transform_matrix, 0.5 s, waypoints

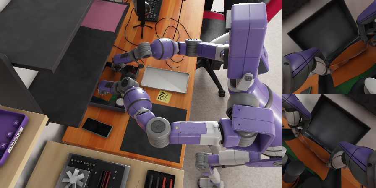R 718 -175 55, 30 5 -95, 94 15 31, 0, tips 15 46 124, 16 60 125, 6 45 63, -10 43 56. L 737 -8 58, 31 -4 -95, -94 11 -31, 0, tips 15 -44 125, 16 -59 126, 6 -45 63, -10 -43 56. Base. Camera 363 683 1128, 14 -56 -82, -97 -23 -1
right matrix: -0.155 0.940 0.305 0.718 0.988 0.146 0.053 -0.175 0.005 0.309 -0.951 0.055; gripper: 0.000; thumb: 0.015 0.046 0.124; index: 0.016 0.060 0.125; middle: 0.006 0.045 0.063; ring: -0.010 0.043 0.056
left matrix: -0.120 -0.944 0.307 0.737 -0.993 0.114 -0.038 -0.008 0.001 -0.309 -0.951 0.058; gripper: 0.000; thumb: 0.015 -0.044 0.125; index: 0.016 -0.059 0.126; middle: 0.006 -0.045 0.063; ring: -0.010 -0.043 0.056
base: 0.000 0.000 0.000

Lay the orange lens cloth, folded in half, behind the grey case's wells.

right matrix: -0.155 0.950 0.272 0.709 0.988 0.148 0.046 -0.176 0.004 0.276 -0.961 0.053; thumb: 0.016 0.054 0.121; index: 0.017 0.052 0.123; middle: 0.006 0.045 0.062
left matrix: -0.120 -0.953 0.278 0.731 -0.993 0.116 -0.030 -0.008 -0.003 -0.280 -0.960 0.056; thumb: 0.016 -0.054 0.121; index: 0.017 -0.050 0.123; ring: -0.010 -0.042 0.056
